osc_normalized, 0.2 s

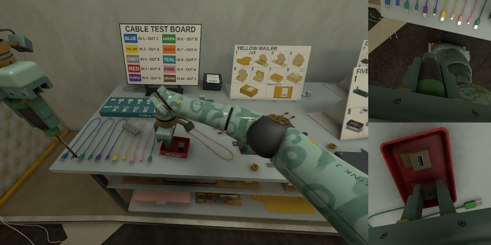R 523 80 29, 1 0 -100, -99 13 -1, 23. L 382 322 271, 0 0 -100, -2 -100 0, 29. Base. Camera 172 4 474, 74 4 -68, 5 -100 0

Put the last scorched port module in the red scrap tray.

[0.003, 0.002, -0.004, 0.000, 0.000, 0.000, 0.37, 0.000, 0.000, 0.000, 0.000, 0.000, 0.000, 0.66, 0.000, 0.000, 0.000]
